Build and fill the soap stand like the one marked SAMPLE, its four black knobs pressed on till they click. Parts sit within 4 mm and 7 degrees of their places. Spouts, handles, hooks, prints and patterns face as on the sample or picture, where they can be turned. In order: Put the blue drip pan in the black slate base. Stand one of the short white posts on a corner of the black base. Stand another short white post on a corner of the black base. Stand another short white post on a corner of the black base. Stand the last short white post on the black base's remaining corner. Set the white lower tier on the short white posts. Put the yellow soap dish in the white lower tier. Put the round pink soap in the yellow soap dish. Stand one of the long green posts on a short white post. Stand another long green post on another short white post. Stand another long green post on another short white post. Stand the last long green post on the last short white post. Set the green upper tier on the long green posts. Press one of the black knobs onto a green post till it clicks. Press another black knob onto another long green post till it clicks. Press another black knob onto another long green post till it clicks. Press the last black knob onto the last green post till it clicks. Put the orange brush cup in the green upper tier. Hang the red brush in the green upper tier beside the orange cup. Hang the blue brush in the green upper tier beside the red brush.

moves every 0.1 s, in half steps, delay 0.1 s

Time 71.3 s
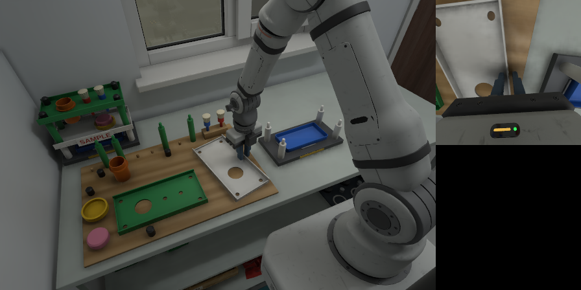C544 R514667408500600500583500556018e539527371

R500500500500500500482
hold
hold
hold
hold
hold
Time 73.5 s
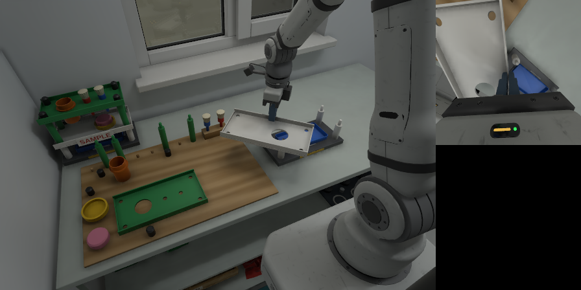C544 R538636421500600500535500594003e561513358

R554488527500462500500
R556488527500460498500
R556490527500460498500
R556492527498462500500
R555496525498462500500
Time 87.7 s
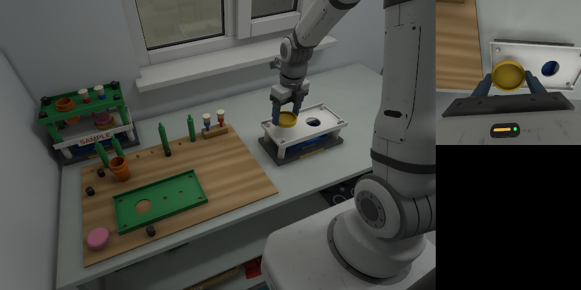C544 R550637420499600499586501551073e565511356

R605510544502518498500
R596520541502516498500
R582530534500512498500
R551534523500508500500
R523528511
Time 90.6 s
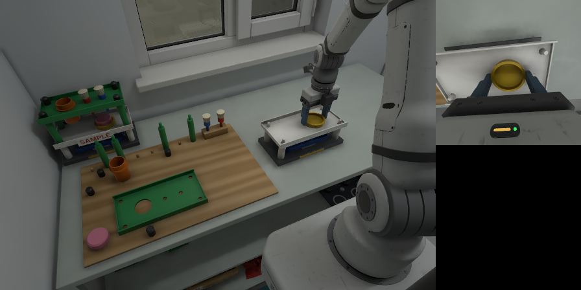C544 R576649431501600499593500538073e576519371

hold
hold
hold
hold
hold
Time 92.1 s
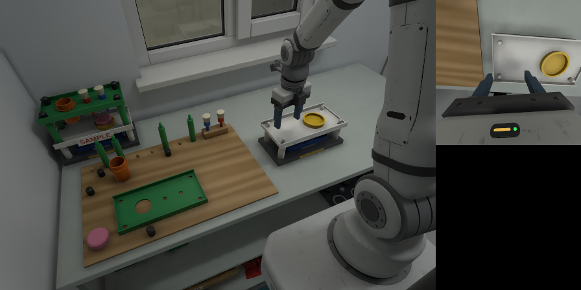C544 R545636413501600500584499554070e565510353

R399516442498482502500
R397516444500482502500
R397516442500482500500
R397516442500484500500
R397516444500484502500
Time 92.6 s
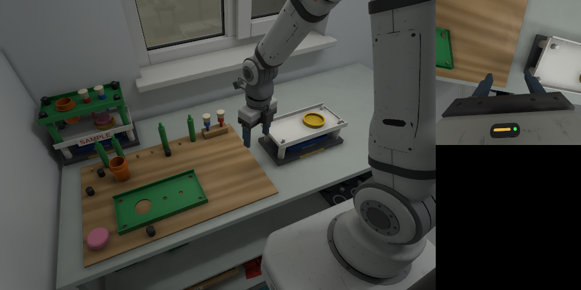C544 R522640399501600500576499565070e554510349

R397516444498482502500
R397516444498482502500
R397516444500482502500
R395516444500484502500
R397516442500482502500
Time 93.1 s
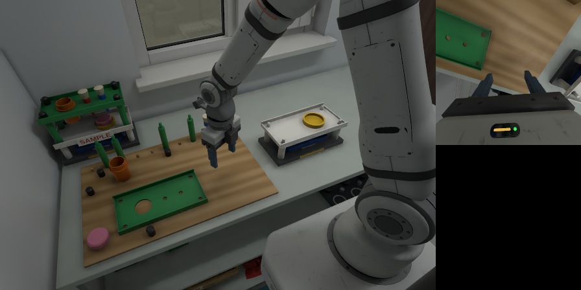C544 R494644382501600500564499577070e541513346

R395518444498482502500
R397516444498482502500
R397516444500484500500
R397516442500484502500
R397516442500482502500
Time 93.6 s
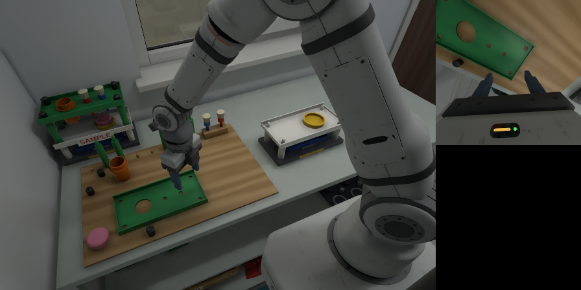C544 R468648367501600500552499585070e526519341

R397516444498482502500
R397516444500484500500
R397516444500484502500
R397516444500482502500
R397516444498482502500
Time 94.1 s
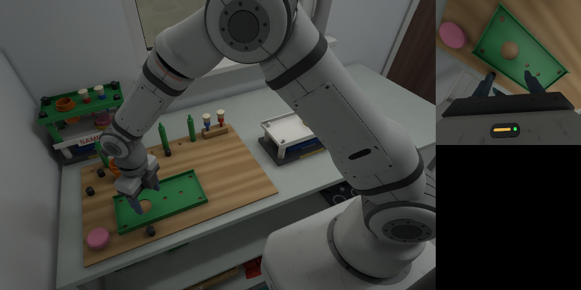C544 R442652352500600500539499592070e510529335

R397518444498482500500
R401520443500484500500
R407522447500484502500
R419522454500486502500
R444520469500490502500
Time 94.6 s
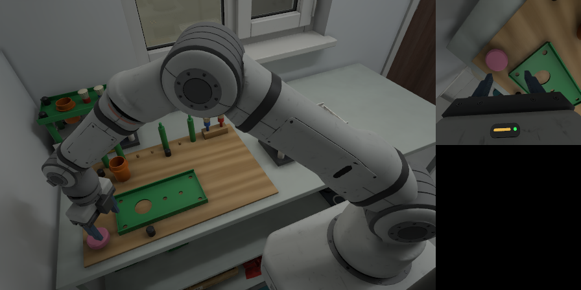C544 R420657338501600500526500597070e495544328

R467516482
hold
R496502498
hold
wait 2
R500514500
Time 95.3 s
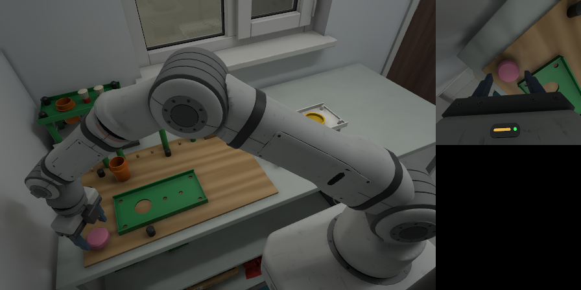C544 R412660333500600500521500598070e490551326

R498528500498498500500
R498534500
R500524502
R502512500
R500504500
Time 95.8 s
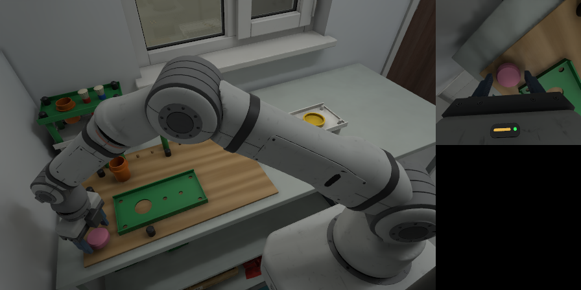C544 R411665334500600499520501598070e488554327

hold
hold
R500500500500500500482
hold
hold
R500498500
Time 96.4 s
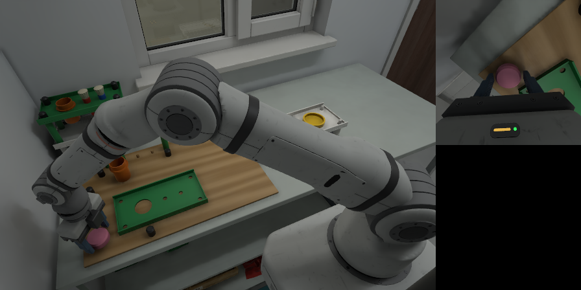C544 R412666334500600499520501598065e488554327

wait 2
R500498500500500500496
R500490500
R502476500
R510454505500502500500
R525434513500504500500
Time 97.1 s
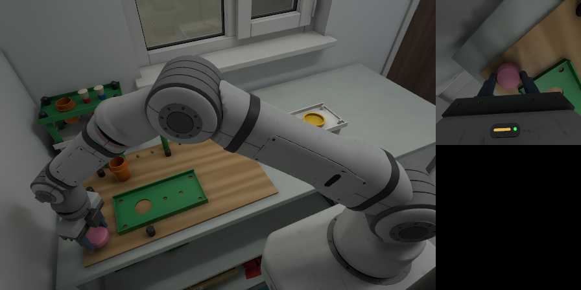C544 R411664334500600499520501598055e488553326

R550428527500508500500
R572434540500512500500
R591450551500516498500
R597462555500516498500
R601474556502516498500
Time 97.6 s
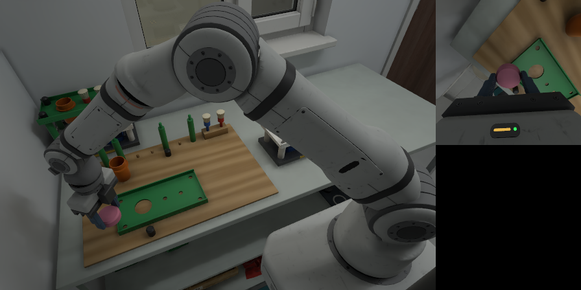C544 R423650340499600499527501596055e501537330

R601480556502518498500
R603486556500518498500
R601490556500518500500
R603492556500516500500
R603492556500518498500
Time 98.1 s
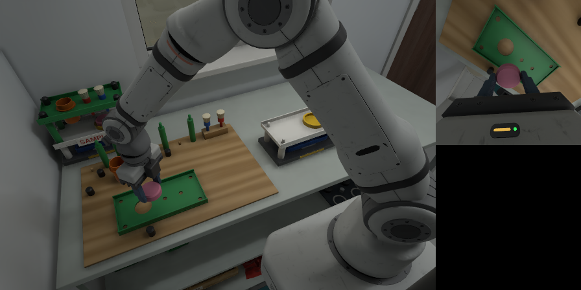C544 R450644357500600499543501590055e517523336

R603492556500518498500
R601492558500518498500
R601492556500516498500
R601492556502516498500
R601492556502516500500
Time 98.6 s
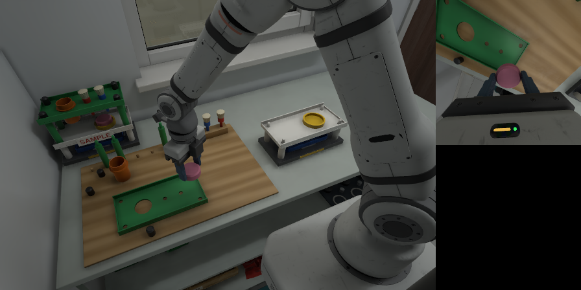C544 R476642372500600499556501583055e532516341

R601490558500518500500
R601490558500518498500
R601492558500518498500
R601492556502518498500
R603492556502518498500
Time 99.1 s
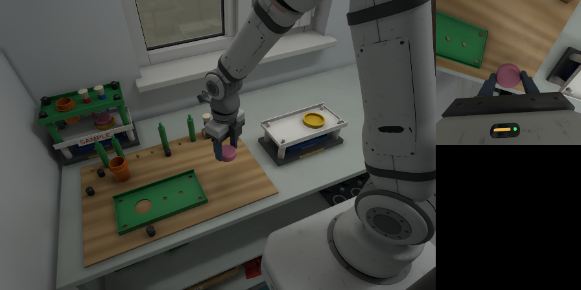C544 R499640386500600499567501574055e546511345

R601492556500516498500
R601492558500516500500
R601492558500518500500
R603490558500518498500
R601490558500518498500
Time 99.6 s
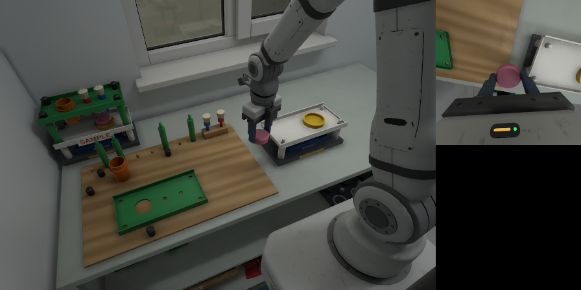C544 R525639401500600499577501563055e557510349

R601492558502516498500
R602494560502516498500
R602496560500518498500
R602498560500518498500
R601502558500516498500
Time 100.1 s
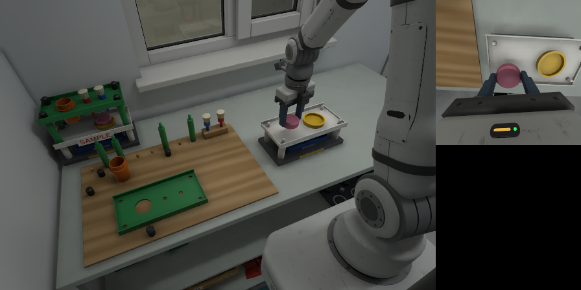C544 R553637417500600499587500549055e567511355

R593508555500516498500
R581516548500514500500
R554520533502510500500
R529520518
R508512508
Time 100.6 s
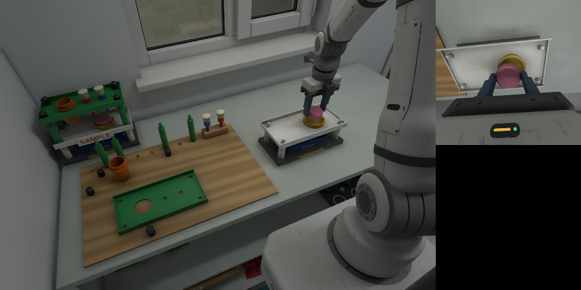C544 R574639430500600498592501538055e575515365

hold
hold
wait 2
R500500500
R500504500
R500510500
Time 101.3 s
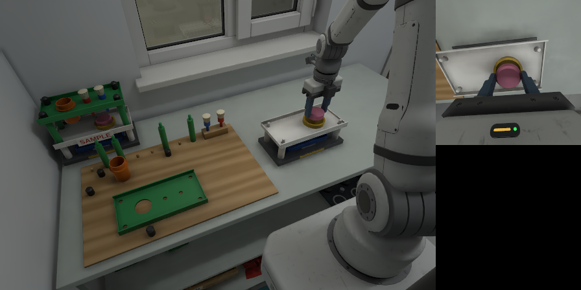C544 R576641431500600499593500537055e576516366

R498512500498500500500
R498512498
R500510500
R502510500
R500512500
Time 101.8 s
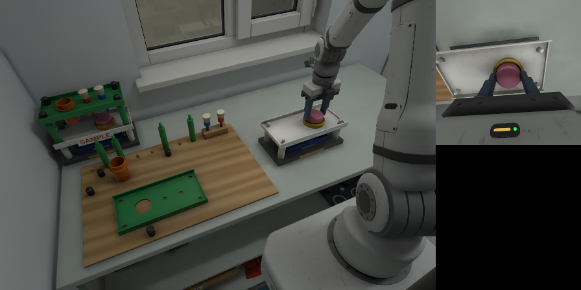C544 R575644431500600499593500537055e575517368

R500512498
R500512498
R500510500
R500500500
hold
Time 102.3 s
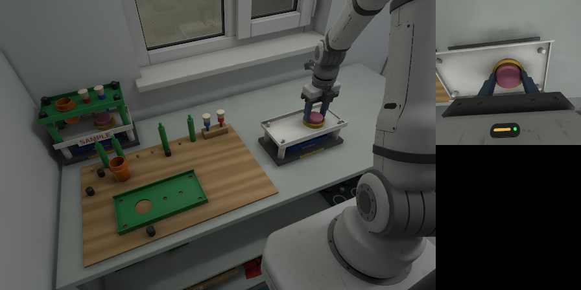C544 R575646431500600499593500537055e576518370

hold
hold
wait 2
R500500500500500500511
hold
hold
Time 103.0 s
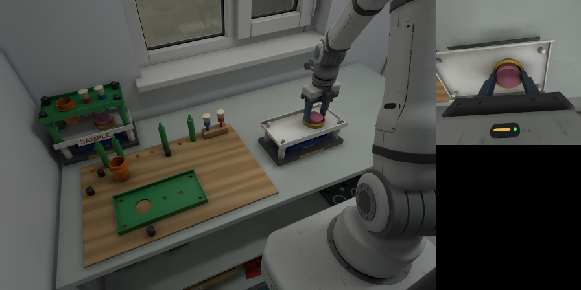C544 R575646431500600499593500537055e576518370

hold
hold
hold
R494476500
R484452501
R454436501502496500500
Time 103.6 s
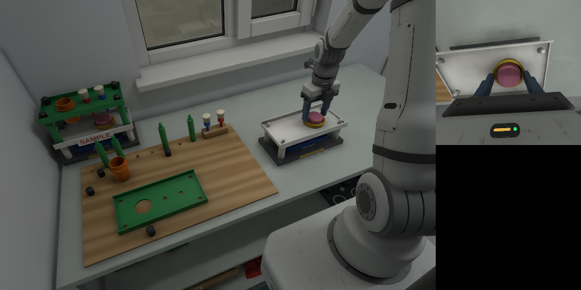C544 R575643431500600499593500537066e575517369

R424438502500494500472
R400452506500492500500
R390468506500492500500
R384482504500492500500
R382490503500492500500
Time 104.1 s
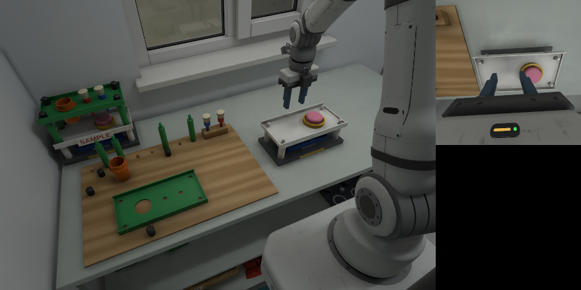C544 R553631431501600499590500543044e568513361

R382498503500490502500
R382502505500490502500
R382504505500492502500
R382504505500492500500
R382504505500490500500
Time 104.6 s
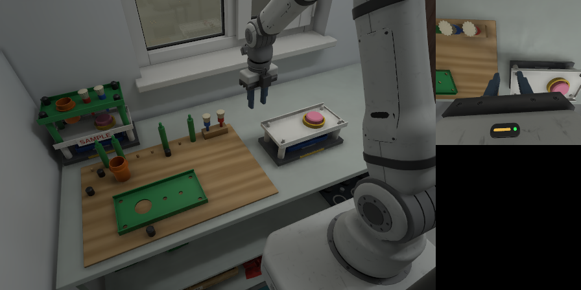C544 R523631432501600499587500549038e555516363

R382504505502490502500
R382506505502492502500
R382504505500492502500
R382506505500492502500
R384508504500490502500
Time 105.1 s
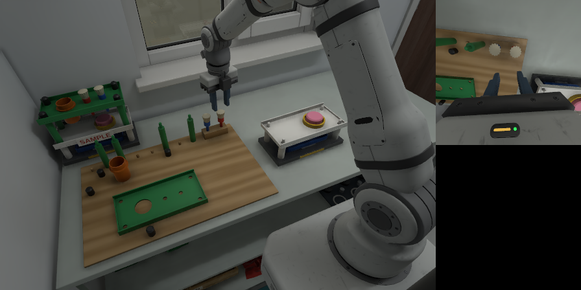C544 R495632432501600500583499556038e540524367

R392510504500492500500
R404512503500492500500
R434514504
R462512500
R486508501502500502500
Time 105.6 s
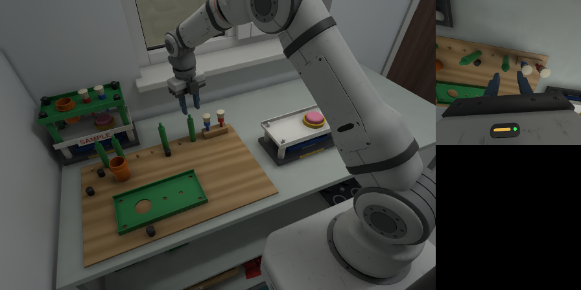C544 R470635432501600500579499561038e526534371

hold
R500500500
hold
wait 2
R500520500498498500500
R498540500
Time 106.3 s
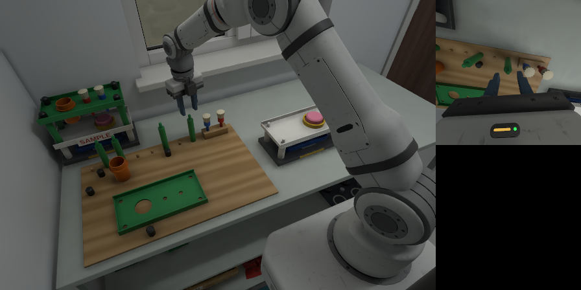C544 R468636432500600501579499561038e525535371

R498558500
R498560500500500502500
R500554498
R500540500
R500522500
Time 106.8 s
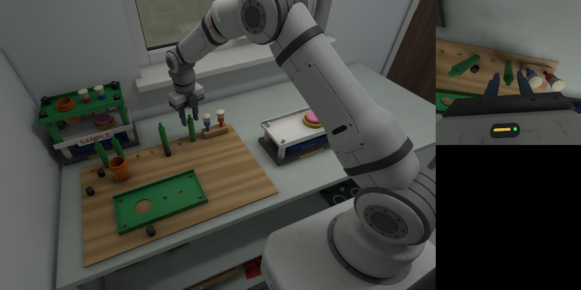C544 R468648432500600500579500562038e522541375

hold
hold
hold
R500500500500500500473
hold
hold
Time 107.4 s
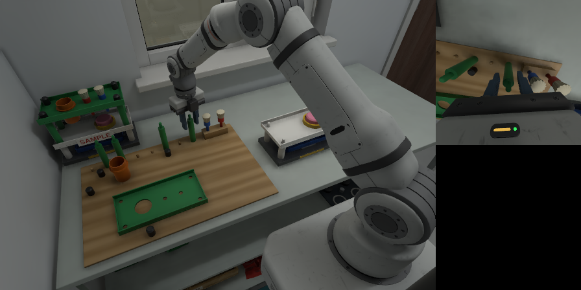C544 R468651432500600500579500562037e521542375

hold
hold
hold
R500490498
R500474498
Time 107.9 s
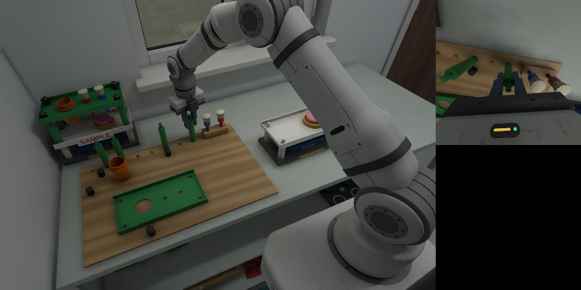C544 R468651432500600500579500562021e521542376

R502448500
R502422500
R508402502
R516388501
R538392504500502500500
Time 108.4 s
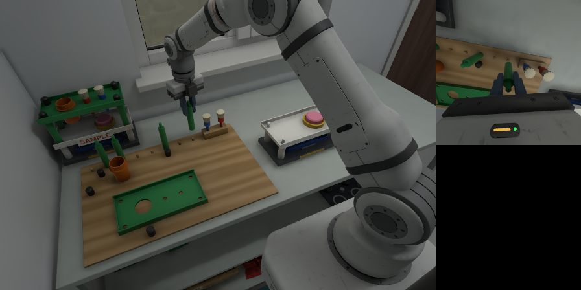C544 R468637432500600500579501562021e525536372

R564408506500504500500
R591438511500506498500
R607470512500508498500
R617494512500508498500
R619506513500508500500
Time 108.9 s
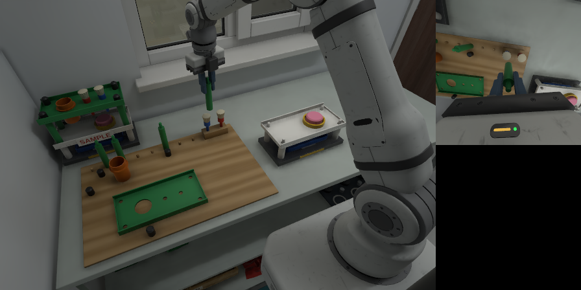C544 R489617435500600500581500558021e538524366

R619506513500508500500
R619506513500508500500
R619506511500508498500
R619506511500508498500
R619506513500508498500
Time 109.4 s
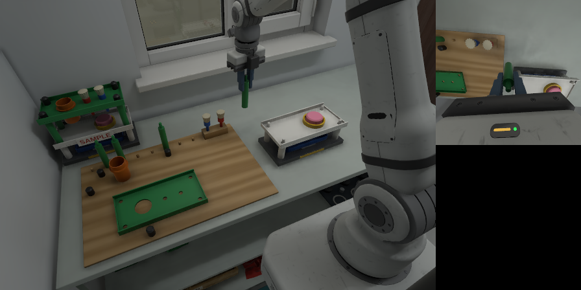C544 R519619439500600500585500552021e552518364

R619506513500508500500
R619506511500508500500
R619506511500508498500
R619506513500508498500
R617506514500508498500
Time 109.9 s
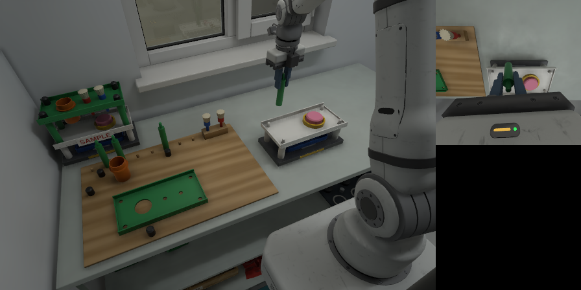C544 R549621443500600500589500546021e565515364

R619506513500508498500
R619508511500508498500
R613510512500508500500
R603512512500508500500
R581514510500506498500
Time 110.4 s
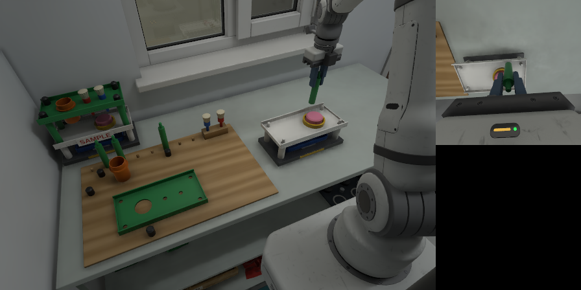C544 R579623447500600500592501540021e576516367

R548516505500504498500
R520514501
hold
R502502500
hold
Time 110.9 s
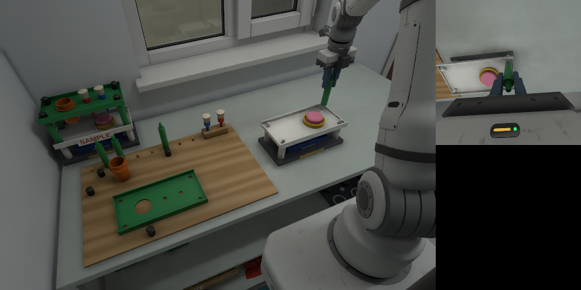C544 R588626448500600500593500538021e580518370

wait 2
R498500500
R498506502
R498510504
R498512502
R498512500
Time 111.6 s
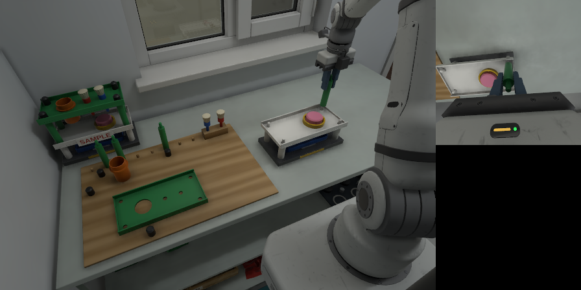C544 R588628449500600500593500538021e580519371

R500512498
R500512500
R500512500
R500514500
R500516500
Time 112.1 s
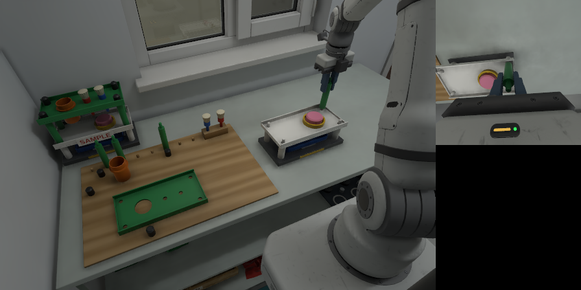C544 R587630449501600500593500537021e580520372

R500520500500500502500
R500520500
R500520500
R500520500
R500522500
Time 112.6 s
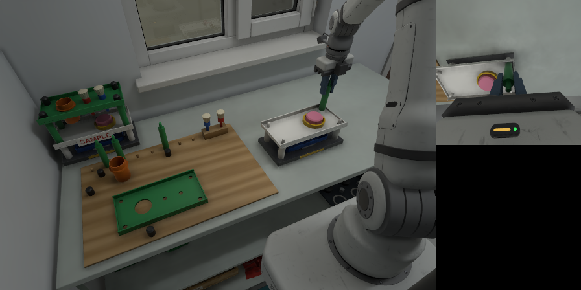C544 R588632449500600500593500538021e581520373

R500528500
R500502502
hold
hold
hold
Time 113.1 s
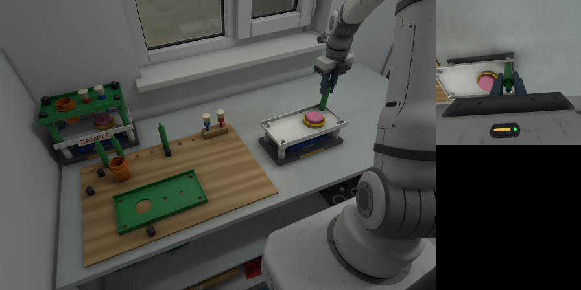C544 R588632449500600499593500538021e581520373

hold
hold
R500500500
hold
hold
hold
R500500500500500500511
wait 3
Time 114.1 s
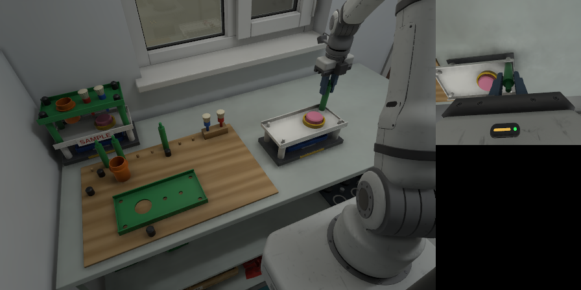C544 R588632449500600500593500538028e581520373

hold
hold
R500478500
R498452498
R494422498
R484410495502498500500
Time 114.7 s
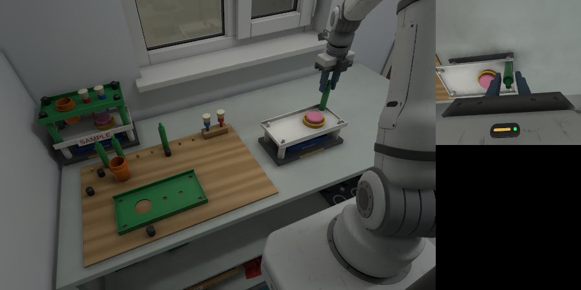C544 R588628449500600500593500538032e581519371

R458426492502496500500
R427458484502494502506
R403490481502492502500
R393506478504490502500
R389510476506490502500
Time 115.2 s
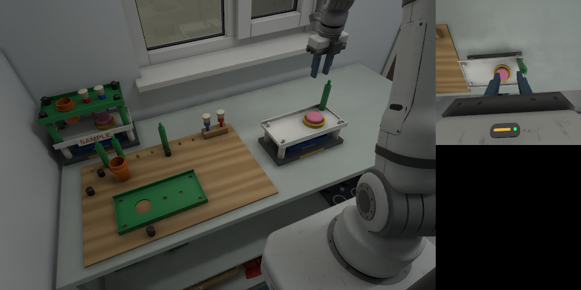C544 R577613447499600501591500540036e575513362

R387512476506490504500
R387512478504490504500
R389514478504490504500
R389512478504490504500
R389512476504490504500
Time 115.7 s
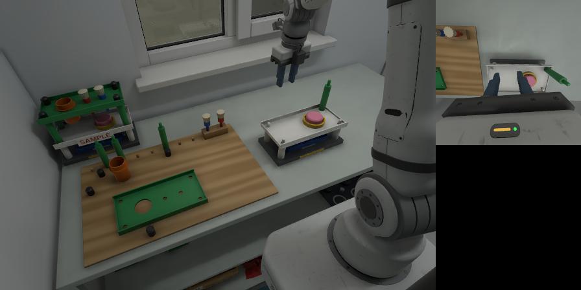C544 R546617440497600506587500549038e566512357

R387512476504490504500
R387512478504490504500
R389512478504490504500
R389512478504490504500
R389514476504490504500
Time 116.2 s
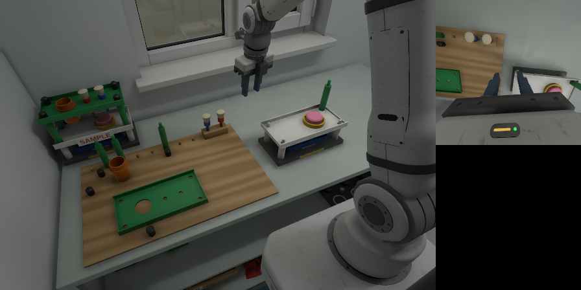C544 R517620433494599509583500556038e556513356

R387512476504488504500
R387512476504490506500
R387512478504490506500
R387512478504490504500
R387512476504490504500
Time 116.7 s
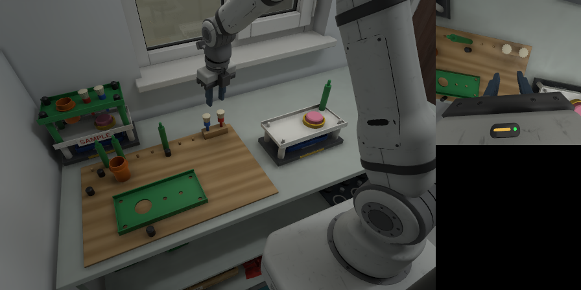C544 R488623426490599512577500564038e544517357

R389512476504490504500
R389512476504490506500
R387512478504490506500
R387512476504490506500
R387512476504490504500
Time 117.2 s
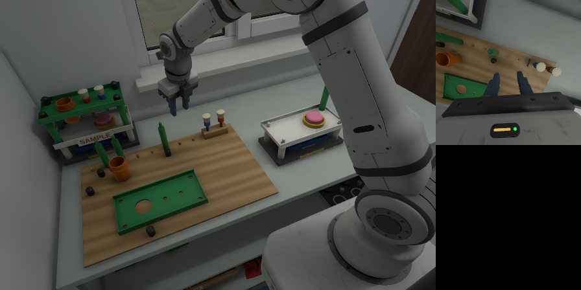C544 R463626420486598515572500569038e529524357

R389512476504490504500
R387512478504490506500
R387512476504488506500
R387512476504490506500
R389512476504490504500
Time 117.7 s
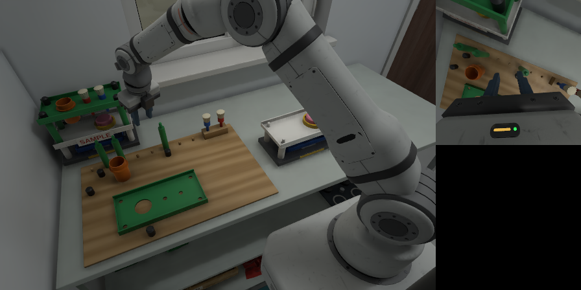C544 R431629413481597517565500576038e514535357

R399514480502490504500
R415516483502492504500
R445518489502496504500
R474518495
R494512498
